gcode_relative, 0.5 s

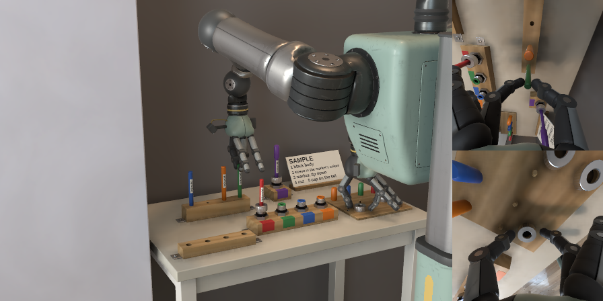R 455 -154 27, -2 -2 -100, -77 -64 3, 42, tips 0 -31 145, 23 102 129, 0 29 147, -23 103 129. L 630 143 138, -5 1 -100, 100 -1 -5, 10, tips 0 15 145, 23 -103 129, 0 -12 147, -23 -98 133. Base. Camera -890 857 647, 88 -39 -27, -41 -91 -2

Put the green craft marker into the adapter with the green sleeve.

T1 G91 G1 X0.0 Y0.0 Z0.0 A0.0 B0.0 C0.0 S42.3
T2 G91 G1 X-0.3 Y-0.1 Z24.2 A0.0 B0.0 C0.0 S0.0
T2 M100 (thumb) 0.0 -7.9 -4.1
T2 M100 (index) 0.0 5.6 4.8
T2 M100 (middle) 0.0 14.7 -7.4
T2 M100 (ring) 0.0 7.7 6.5
